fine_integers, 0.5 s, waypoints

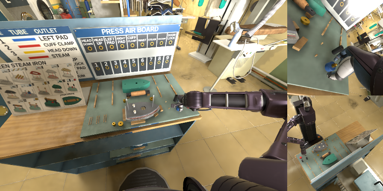R 452 -261 48, -1 -10 -99, 99 -17 0, 25, tips 12 13 104, 12 65 106, 5 36 62, -8 33 56, -18 33 50. Base. Head -6 47. Camera 130 -11 519, 68 -7 -73, -10 -99 0
45154,-26132,4795,23447,19840,-1173,2511,1238,1318,10422,1243,6537,10555,496,3641,6222,-813,3333,5562,-1794,3291,4989,0,0,0,-1051,8213

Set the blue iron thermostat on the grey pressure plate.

45105,-26099,4207,23452,19835,-1147,1875,1238,1918,10422,1243,5937,10555,491,3642,6233,-813,3333,5566,-1777,3293,4999,18,-22,-1,-1046,8212
